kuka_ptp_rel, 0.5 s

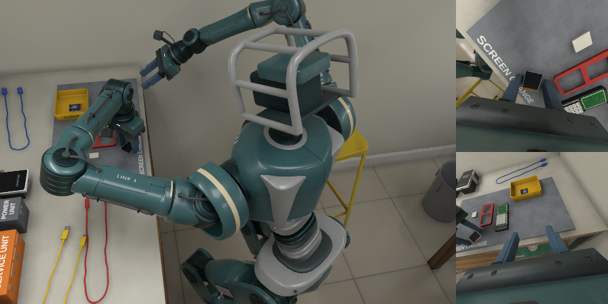R joints 134 11 -147 90 -152 -17 -75, 579 20 95, 42 67 -61, 85 -52 0, 55. L joints 117 45 -112 108 107 -82 162, 435 193 20, 0 0 -100, 97 25 0, 43. Torso joints 250. Base. Camera -314 570 921, 44 -49 -75, -69 -72 6

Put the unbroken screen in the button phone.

L: PTP_REL {A1 0.04, A2 0.01, A3 0.12, A4 -0.01, A5 0.14, A6 -0.10, A7 -0.01}
L: GRIP(33.6)
